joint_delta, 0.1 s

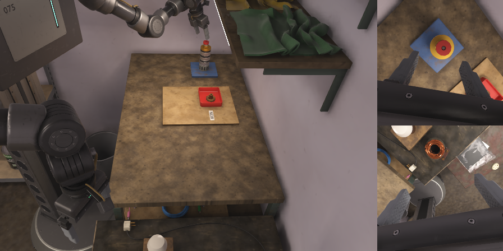R joints 102 41 -116 96 -71 7 145, 538 -333 285, 0 0 -100, 0 -100 0, 110. L joints 29 39 73 67 -83 -101 -115, 360 797 233, 17 30 -94, 89 -46 2, 70. Torso joints 945. Base. Camera 880 -578 929, -28 68 -68, 91 42 4

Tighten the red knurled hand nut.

R501502500502500500500500 L415426509691542590505500 B500500500
